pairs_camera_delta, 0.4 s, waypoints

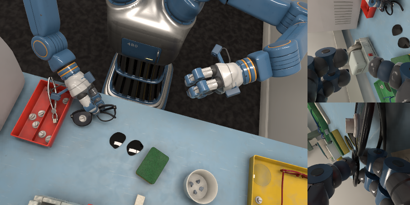R -183 15 691, 50 81 29, -11 -27 95, 2, tips 0 -14 115, 15 10 118, -15 10 118. L 95 -31 546, -94 33 12, 20 22 96, 22, tips 0 23 108, 15 -21 109, -16 -22 109. Camera 719, 14 -37 -92

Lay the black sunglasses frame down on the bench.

R: position x=-1 y=-2 z=-1 grip=+6 thumb thumb_x=+0 thumb_y=-1 thumb_z=+0 index index_x=+1 index_y=+8 index_z=-2 middle middle_x=+0 middle_y=+4 middle_z=-2 | L: grip=+1 thumb thumb_x=+0 thumb_y=+0 thumb_z=+0 index index_x=+0 index_y=+0 index_z=+0 middle middle_x=+0 middle_y=+0 middle_z=+0
